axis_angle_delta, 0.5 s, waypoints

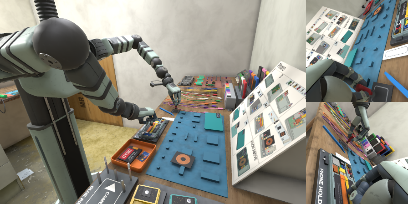R 414 51 32, 21 24 -95, 61 72 32, 0, tips 18 37 68, 15 41 105, 5 36 63, -9 34 56. L 488 268 46, 18 -10 -98, -73 65 -20, 5, tips 12 -30 105, 20 -48 105, 5 -47 105, -9 -36 47. Base. Camera 614 -508 381, -29 88 -38, 95 29 -6

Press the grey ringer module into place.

right position: -1.9 -4.8 0.6; rotation: -0.70 -0.51 0.51 0.4; thumb: 0.0 0.0 0.0; index: 0.0 0.0 0.0; middle: 0.0 0.0 0.0; ring: 0.0 0.0 0.1
left position: -0.1 -0.1 0.1; rotation: 0.52 -0.84 0.16 0.1; gripper: 0.0; thumb: 0.1 -0.9 -0.3; index: -0.1 0.6 -0.2; middle: 0.0 0.3 -0.1; ring: 0.0 0.0 0.0
base: 0.0 0.0 0.0
